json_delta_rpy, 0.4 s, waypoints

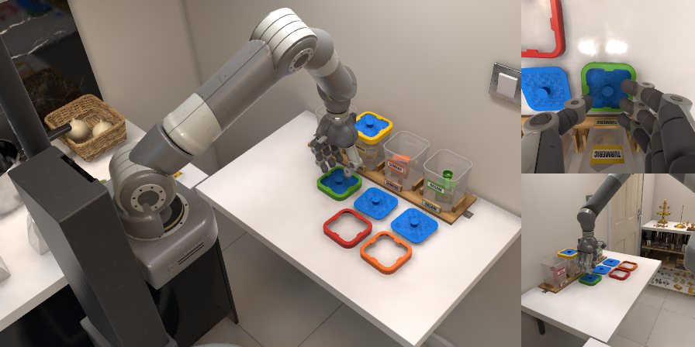R 631 -26 78, 0 0 -100, 7 100 0, 39, tips 0 -35 177, 30 27 178, 0 27 178, -30 27 178. Camera -301 -829 1193, 46 58 -67, 71 -70 -11

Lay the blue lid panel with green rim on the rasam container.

{"arm": {"position": {"x": -1.8, "y": -0.7, "z": -33.3}, "rotation": {"roll": 0.0, "pitch": 0.0, "yaw": 0.5}, "grip": 0.10, "thumb": {"thumb_x": 0.0, "thumb_y": 19.4, "thumb_z": -5.1}, "index": {"index_x": 0.0, "index_y": -8.7, "index_z": -2.4}, "middle": {"middle_x": 0.0, "middle_y": -9.1, "middle_z": -2.4}, "ring": {"ring_x": 0.0, "ring_y": -8.6, "ring_z": -2.4}}}
